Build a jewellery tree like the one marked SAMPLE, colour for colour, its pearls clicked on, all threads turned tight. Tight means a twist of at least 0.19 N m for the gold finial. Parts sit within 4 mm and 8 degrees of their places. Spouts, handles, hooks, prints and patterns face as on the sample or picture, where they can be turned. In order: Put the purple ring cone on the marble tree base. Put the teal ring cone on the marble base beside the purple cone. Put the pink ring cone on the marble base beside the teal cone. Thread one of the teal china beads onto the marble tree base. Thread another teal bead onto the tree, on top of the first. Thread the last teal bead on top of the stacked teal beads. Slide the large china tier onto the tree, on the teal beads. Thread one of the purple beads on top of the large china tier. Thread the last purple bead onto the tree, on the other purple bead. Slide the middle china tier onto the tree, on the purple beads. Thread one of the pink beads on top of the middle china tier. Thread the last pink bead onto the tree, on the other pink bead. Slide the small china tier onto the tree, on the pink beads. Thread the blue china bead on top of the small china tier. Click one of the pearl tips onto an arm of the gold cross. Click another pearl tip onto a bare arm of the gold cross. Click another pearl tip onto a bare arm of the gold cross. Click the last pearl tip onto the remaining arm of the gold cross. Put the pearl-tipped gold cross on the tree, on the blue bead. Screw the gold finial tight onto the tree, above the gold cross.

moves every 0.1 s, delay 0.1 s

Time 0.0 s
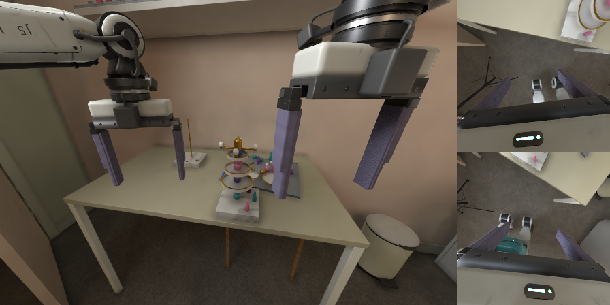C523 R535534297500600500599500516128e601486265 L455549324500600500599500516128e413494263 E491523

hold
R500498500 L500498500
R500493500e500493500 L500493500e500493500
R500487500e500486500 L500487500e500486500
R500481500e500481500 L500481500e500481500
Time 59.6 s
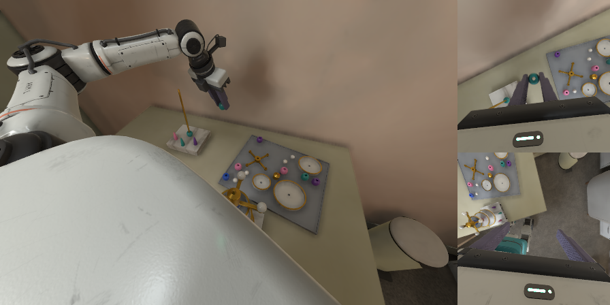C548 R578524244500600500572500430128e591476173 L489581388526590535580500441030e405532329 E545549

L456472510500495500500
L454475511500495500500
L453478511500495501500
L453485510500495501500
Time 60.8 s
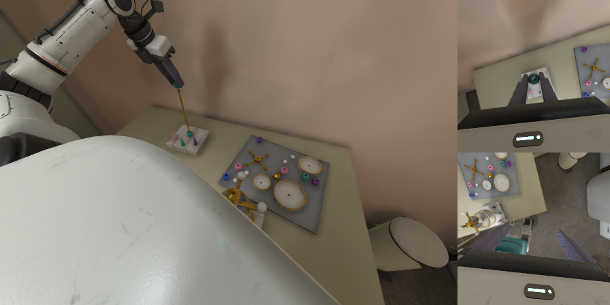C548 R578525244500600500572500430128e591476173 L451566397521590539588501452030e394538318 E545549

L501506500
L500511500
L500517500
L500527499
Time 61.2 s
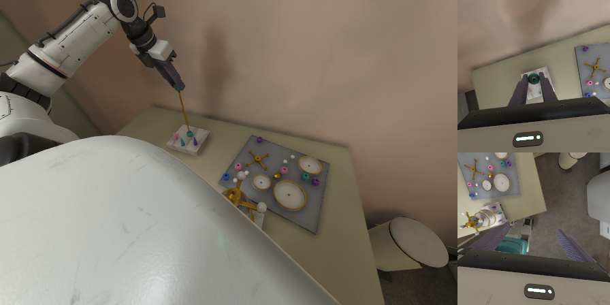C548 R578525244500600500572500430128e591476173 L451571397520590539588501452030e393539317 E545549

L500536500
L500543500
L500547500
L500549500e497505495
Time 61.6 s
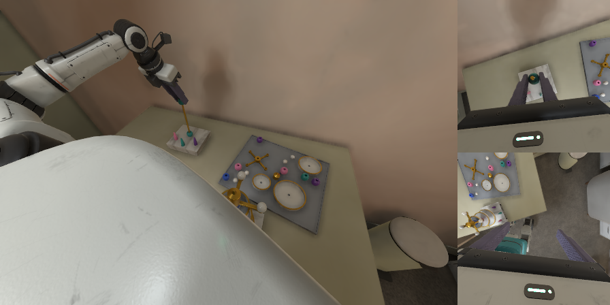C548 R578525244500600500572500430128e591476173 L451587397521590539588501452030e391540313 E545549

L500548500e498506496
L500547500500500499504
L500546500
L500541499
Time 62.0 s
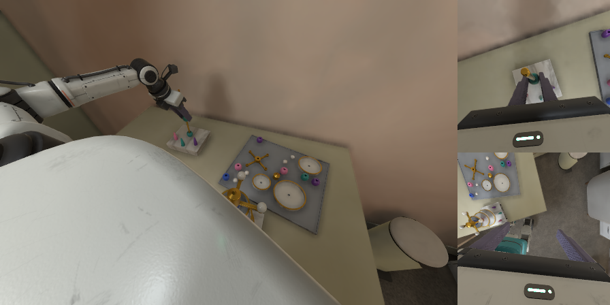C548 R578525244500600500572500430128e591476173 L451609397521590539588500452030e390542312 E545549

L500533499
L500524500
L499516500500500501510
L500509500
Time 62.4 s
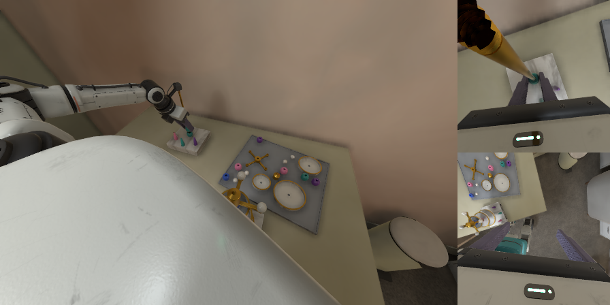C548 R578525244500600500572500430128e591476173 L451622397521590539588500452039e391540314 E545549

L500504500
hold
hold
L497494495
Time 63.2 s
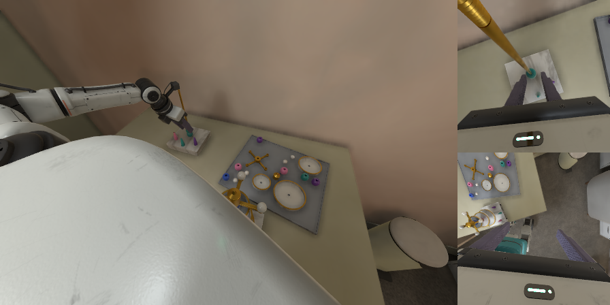C548 R578525244500600500572500430128e591476173 L451617390521590538587501450040e388541309 E545549

L542493473499508500500e505498509
L550500477499509500500e513493521
L552504480499509500500e519491528
L553505481499509500500
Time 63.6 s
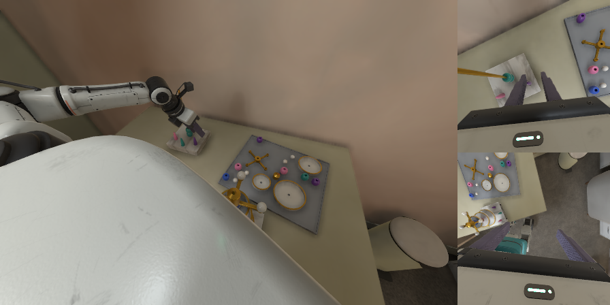C548 R578525244500600500572500430128e591477173 L469614379526590534580500440040e390541311 E545549

L552506481499509500500
L552505481499509500500
L552506481500509500500
L552505481500509500500
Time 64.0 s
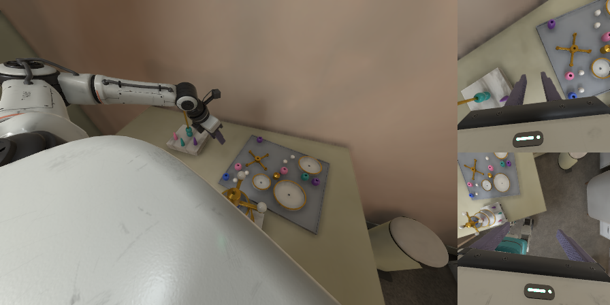C548 R578524244500600500572500430128e591476173 L492616370529591530571500430040e402536326 E545549

L552505481499509500505e545489528
L552505482499508500500e547489526
L551505482500508500500e550491522
L551506481500509500500e551494518
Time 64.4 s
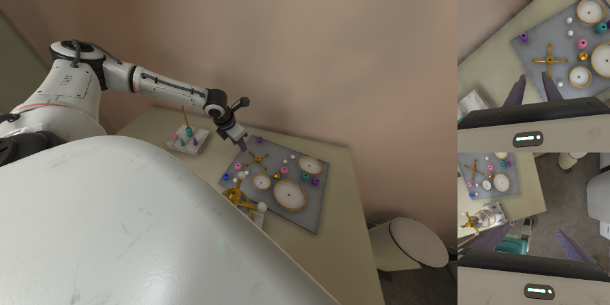C548 R578525244500600500572500430128e591476173 L518619361532591525560500420045e426530341 E545549

L551505481499509500500e551498514
L551506480499509500500e550501510
L551506479500509500500e551501506
L551506479500509500500
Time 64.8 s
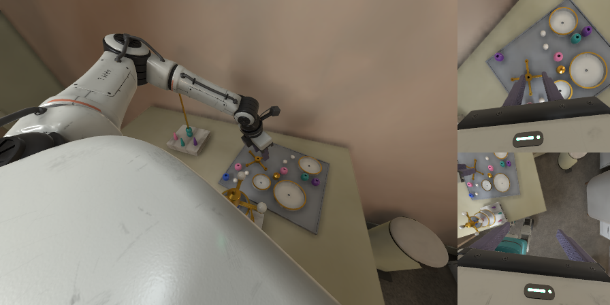C548 R578524244500600500572500430128e591476173 L538621354534592520550500414045e443529346 E545549

L550506479500509500500
L549508478500508500500
L549508477500508500500e547507493
L546508477500508500500e544507490
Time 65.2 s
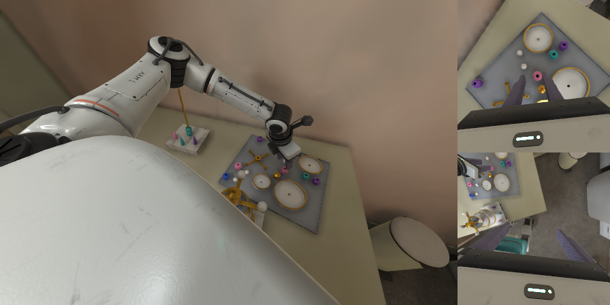C548 R578524244500600500572500430128e591476173 L560624344535592515539500408045e466531345 E545549

L543507479500508500500e540507488
L532506484500506500500e530507489
L522502490500504500500
L510501496
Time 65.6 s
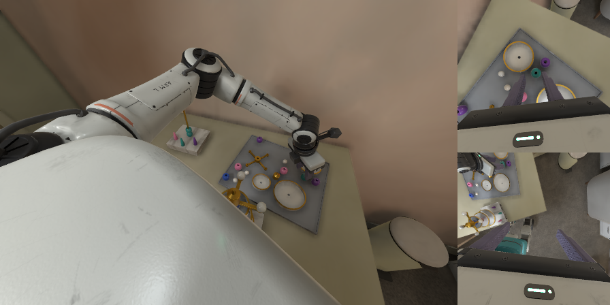C548 R578525244500600500572500430128e591476173 L578628336536593511528500404045e485536340 E545549

L502501499
hold
hold
L500500500
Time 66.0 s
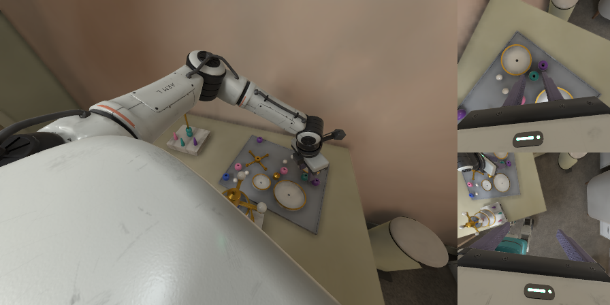C548 R578525244500600500572500430128e591476173 L578628336536593511528500404045e486536340 E545549

hold
L500504500
L500512500
L500518500
L500518501
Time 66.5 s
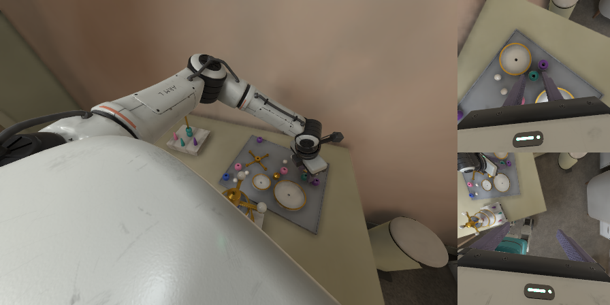C548 R578525244500600500572500430128e591476173 L578633335536593511528500404045e487539339 E545549

L500513501500500499479
L500507500
L499503500500500500500
hold
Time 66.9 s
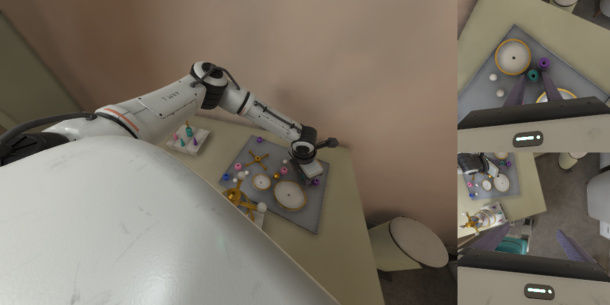C548 R578525244500600500572500430128e591476173 L578636336537592511528500404033e487541339 E545549

hold
hold
L500500500500500500492
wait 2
L499492501
L496483502500499500500
L485474507500497500500e484480508
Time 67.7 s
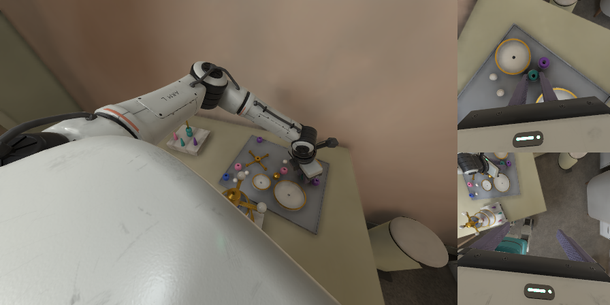C548 R578525244500600500572500430128e591476173 L578635336537592511528500404031e486541339 E545549

L473470513500495500500
L463470517500494500500
L458473519499494501500
L457474520499494501500
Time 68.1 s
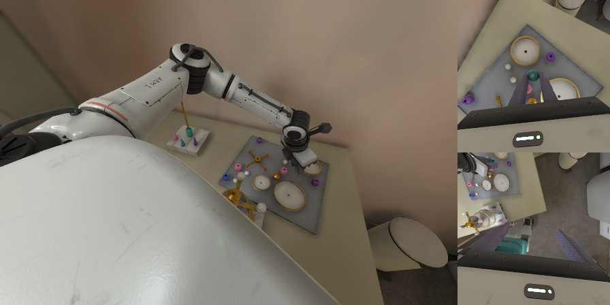C548 R578525244500600500572500430128e591477173 L567624341536592514535500406031e475533344 E545549

L457475520500494500500e456484504
L456476520500493500500
L456476520500493501500
L456475521500493501500
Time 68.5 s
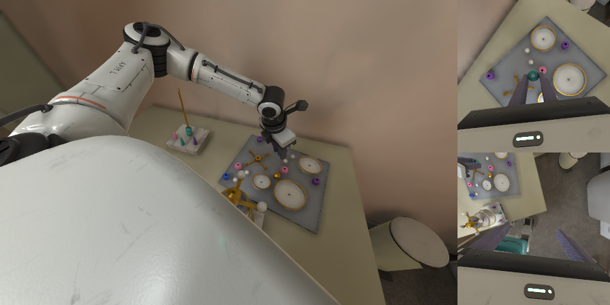C548 R578524244500600500572500430128e591476173 L546610350535592517545500411031e448524346 E545549

L456476521500493501500
L456476521500493501500e454495490
L456476521500493500500
L456476521500494500500
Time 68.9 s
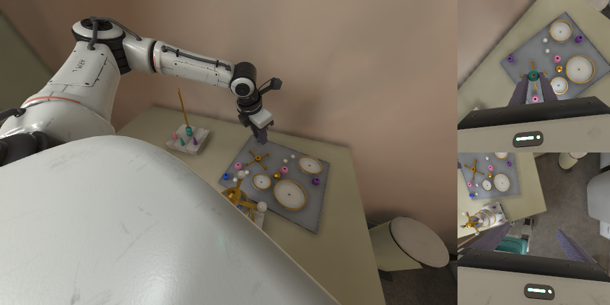C548 R578524244500600500572500430128e591476173 L529600358533592520553500415031e433523343 E545549

L455476521500494501500
L456476521500493501500
L456476521500493501500
L456475522500493500500
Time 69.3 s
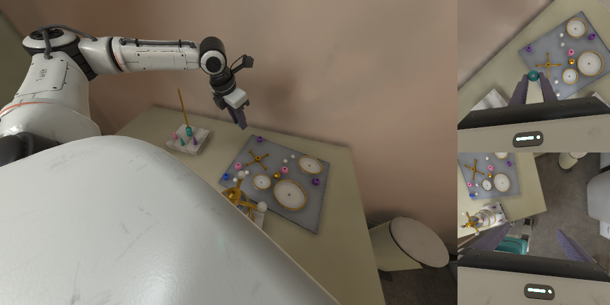C548 R578524244500600500572500430128e591476173 L507589368530592524562500421031e412528333 E545549

L456476521500493500500
L456476521500493501500
L456476521500493501500
L456476522500493501500
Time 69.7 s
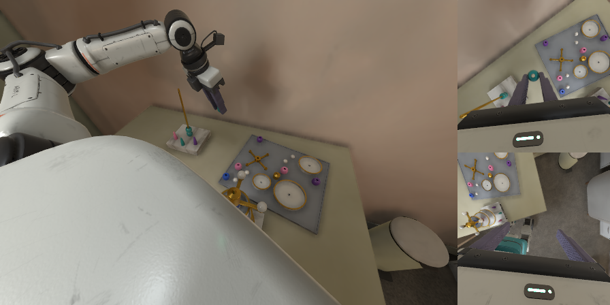C548 R578524244500600500572500430128e591476173 L490579376528592526569500427031e404532328 E545549

L456477522500493501500
L455479522500493500500
L454482522501492500500
L455487521501493501500
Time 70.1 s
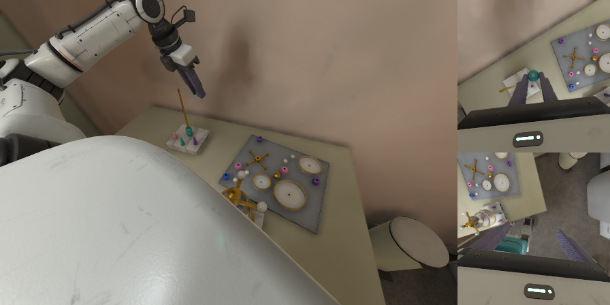C548 R578524244500600500572500430128e591476173 L470569385526592528576499435031e398536323 E545549

L458493520500494501500
L468499516500495500500
L479502510501496500500
L490501505501498501500
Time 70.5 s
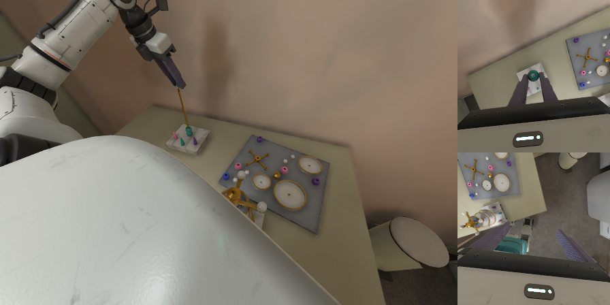C548 R578524244500600500572500430128e591476173 L452566393523592531581499442031e396538320 E545549

hold
L500500500
hold
hold
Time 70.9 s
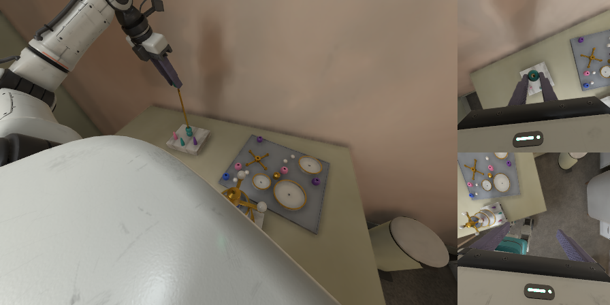C548 R578524244500600500572500430128e591476173 L449566395521592532582500443031e395538319 E545549

L500503500
L501507500
L500512500
L500518500
L500530500
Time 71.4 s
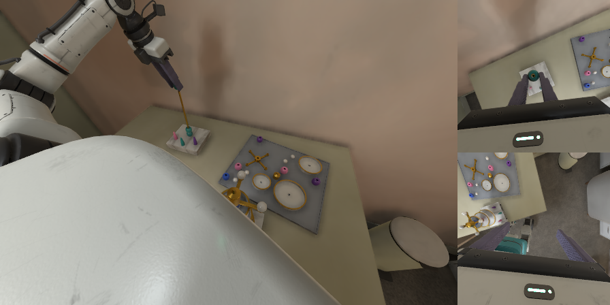C548 R578524244500600500572500430128e591476173 L449569395521592532582500443031e395539318 E545549

L500541500
L500547500
L500550500e495507492
L500551500e495506492
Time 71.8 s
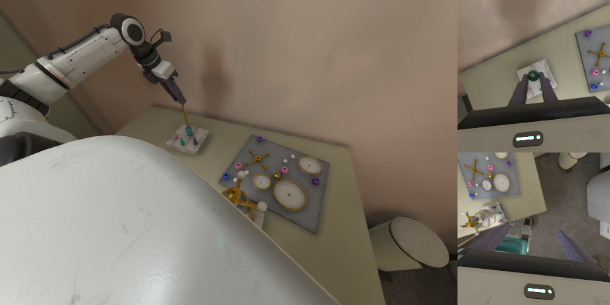C548 R578524244500600500572500430128e591476173 L450586395521592531582500443031e392541314 E545549

L500550500e497504495
L500545499
L500538500
L500527500
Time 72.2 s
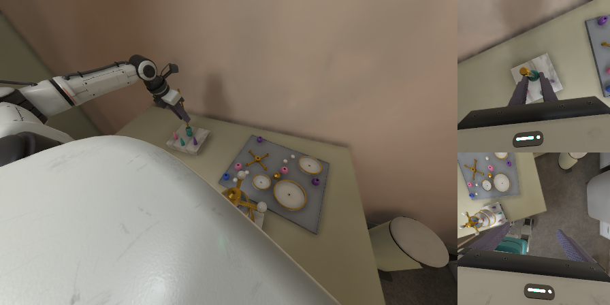C548 R578524244500600500572500430128e591476173 L450610395522592532582500443031e391542313 E545549

L500518500500500500510
L500509499
L500504499
L500501500
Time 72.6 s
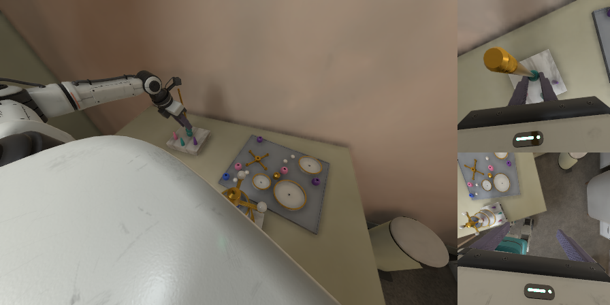C548 R578524244500600500572500430128e591476173 L450617395521592532582500443031e391542314 E545549

hold
hold
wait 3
L496495494
L494490487500501500500
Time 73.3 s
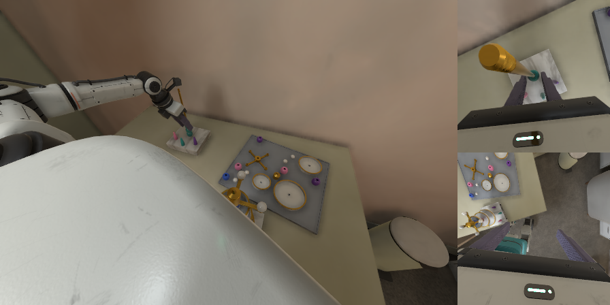C548 R578524244500600500572500430128e591476173 L450617395521592532582500443041e391542314 E545549

L500487476500504500500
L512487467500508500500e491509483
L528492467500510500500e496506492
L541498471500512499500
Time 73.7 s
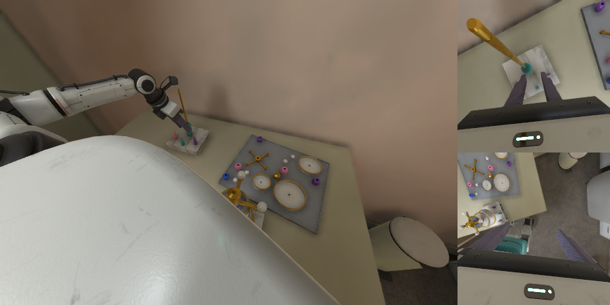C548 R578524244500600500572500430128e591476173 L451612385523592530579500438041e387544306 E545549

L548503474500512499500
L549505475500512500500
L549505476500512500500
L549505477500512499500
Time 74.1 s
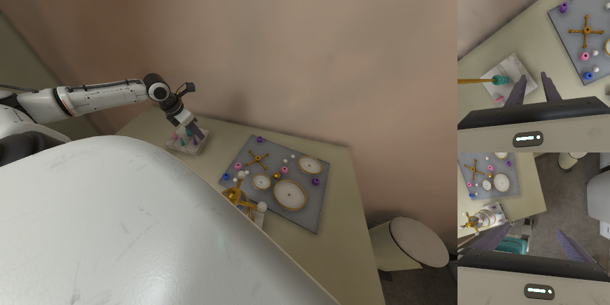C548 R578524244500600500572500430128e591476173 L470613373529592527567501425041e390542312 E545549

L549505477500512499500
L549505477500512499481
L549505478500512499500
L550504477500512499500
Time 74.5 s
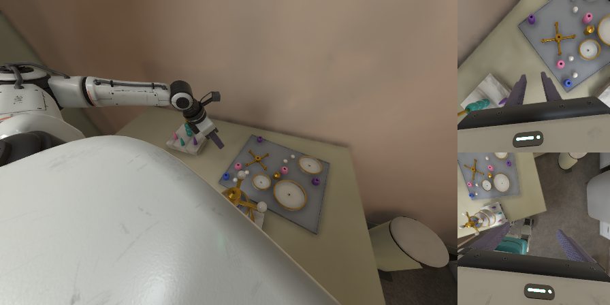C548 R578524244500600500572500430128e591476173 L495615362534592520550501413041e404535328 E545549

L549504477500512499500
L549505477500512499500
L549505477500512499500e546491523
L549505478500512499500
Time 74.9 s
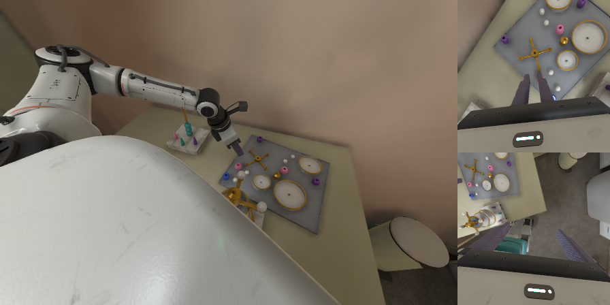C548 R578524244500600500572500430128e591476173 L514617353538592515536501407022e417532337 E545549

L549504478500512499500
L548505477500512499500
L548506478500512499500e548499509
L547508478500512499500e550500505
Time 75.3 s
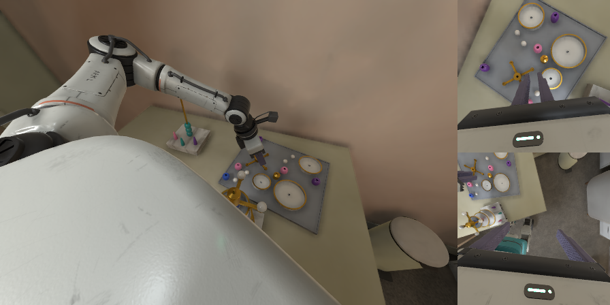C548 R578524244500600500572500430128e591476173 L536619343540591508518500402022e439530345 E545549

Re500500500 L545511478500512499500e546505502
L540514480500511499500e540510500
L529513485500508499500e531509498
L517511491500505499500e518506498
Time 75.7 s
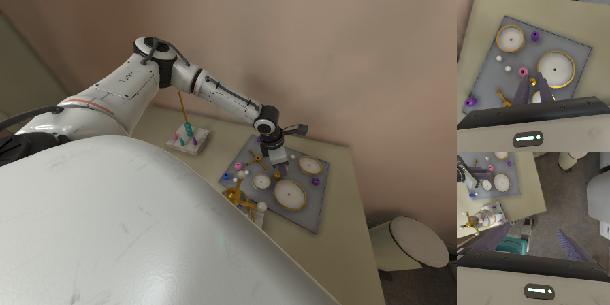C548 R578524244500600500572500430128e591476173 L555624334541591500500500400022e460533346 E545549

L508506497
L502501499
hold
hold
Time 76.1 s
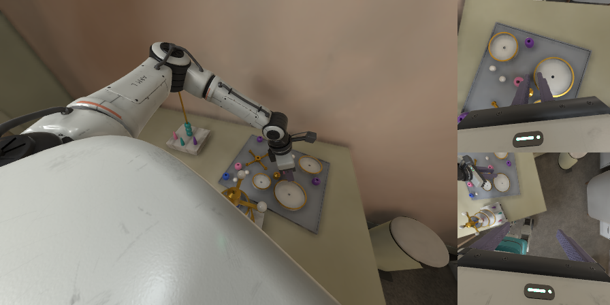C548 R578524244500600500572500430128e591476173 L560627331542591498495500400022e465534346 E545549

hold
hold
L500508501
L499515501
L499517500
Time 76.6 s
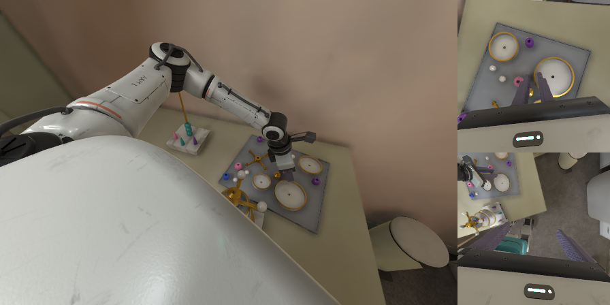C548 R578524244500600500572500430128e591476173 L560628331542591498496500400022e465534346 E545549

L500514500500501500479
L500509500
L500504500
hold
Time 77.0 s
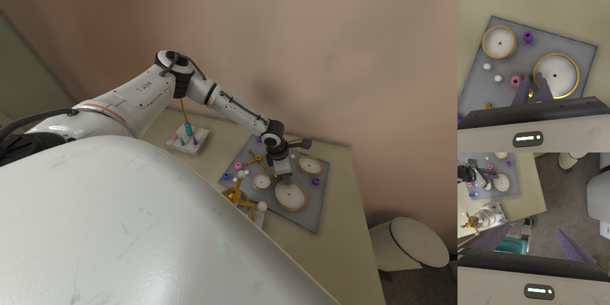C548 R578524244500600500572500430128e591476173 L560634332542591498495500400022e466538345 E545549

hold
hold
hold
hold
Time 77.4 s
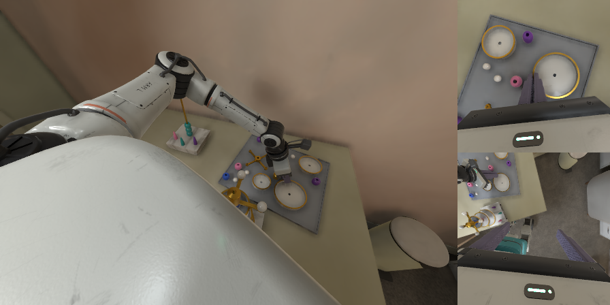C548 R578524244500600500572500430128e591476173 L560634331542591498495500400004e466538345 E545549

hold
L500492500500499500500
L498482501
L491470506500497500500
L481463512499495500500e472478503
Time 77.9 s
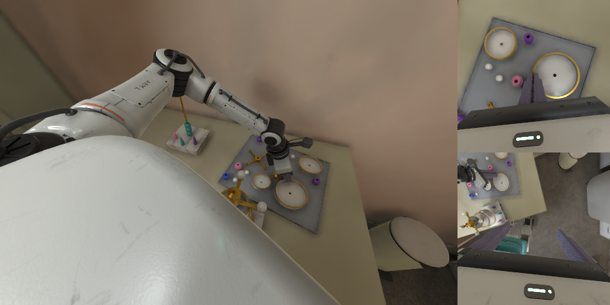C548 R578524244500600500572500430128e591476173 L560631332542591499496501400004e465536346 E545549

Re500499500 L471463518499493500500
L464468522500491500500
L460473524500490500500e452489496
L459473525499490500500e452490493
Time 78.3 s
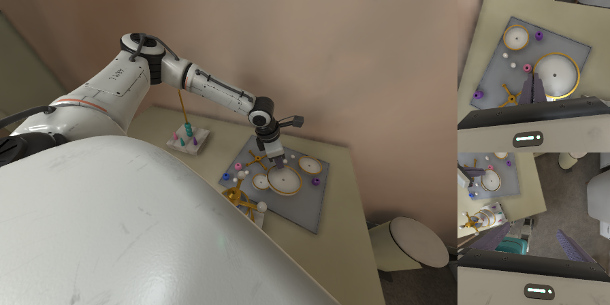C548 R578524244500600500572500430128e591476173 L546614340542591504508501400004e444527345 E545549

L457476525499490500500e451495489
L457477526500490500500
L457477526500490501500
L458476527500489501500
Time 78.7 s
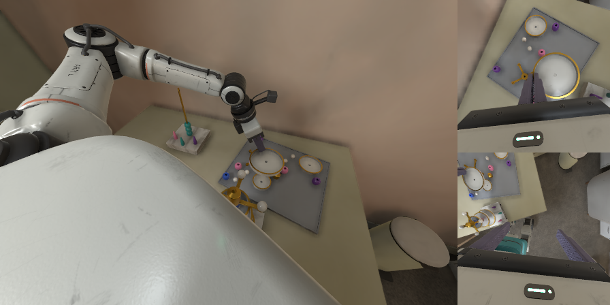C548 R578523244500600500572500430128e591476173 L529604350542590509521500402004e428526341 E545549

L458477527500489500500
L457477526499490500500
L457476527500490500500
L457476527500490501500
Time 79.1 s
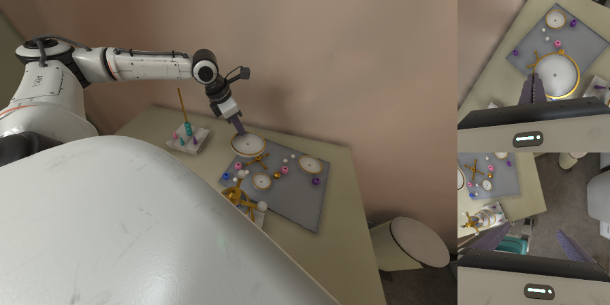C548 R578523244500600500572500430128e591476173 L508593362540590516538500407004e407531330 E545549

L457476527500490501500
L457476527500489500500
L457476527500489500500
L457476527500490500500
